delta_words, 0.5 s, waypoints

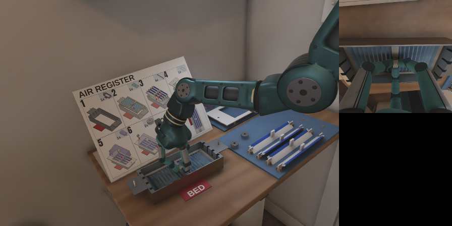R -24 490 533, 9 99 -7, 100 -9 0, 9, tips 0 -13 151, 12 7 152, -10 6 151. Base. Camera 525, -6 49 87, 99 12 0

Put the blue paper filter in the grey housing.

R down 8 tipaway 0 close 9t501515492i482485486m513493492 B500500500
